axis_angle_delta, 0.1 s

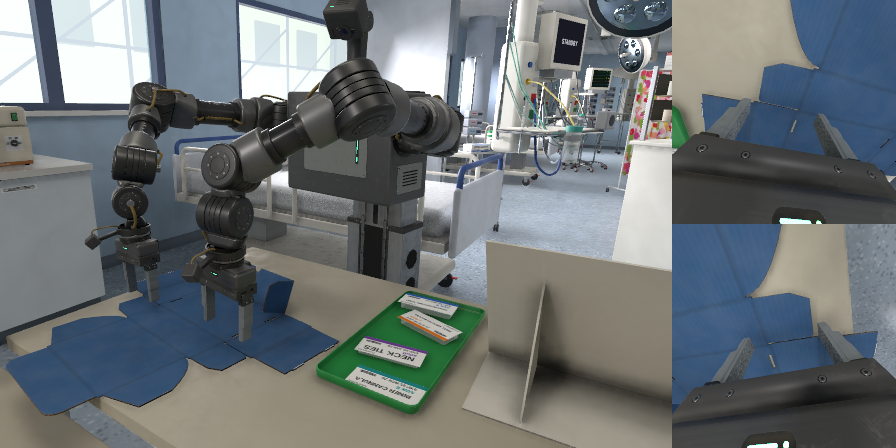R 584 -176 34, 0 7 -100, 1 -100 -7, 90. L 579 135 63, -1 -7 -100, 5 -100 7, 89. Base. Camera 1013 764 459, -73 -63 -27, -65 76 2

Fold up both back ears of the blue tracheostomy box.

right position: 0.1 -0.1 0.0; rotation: 0.52 0.20 -0.83 0.1
left position: 0.2 0.7 -2.9; rotation: 0.12 -0.18 -0.98 2.0
